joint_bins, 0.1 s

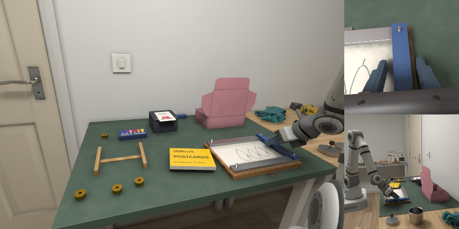R joints 57 17 137 101 31 38, 402 -317 43, 68 -11 -72, -15 -99 1, 46. Torso joints 377. Camera 28 328 376, 84 -41 -35, -43 -90 4

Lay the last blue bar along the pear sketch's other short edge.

125 123 126 112 126 141 115 128
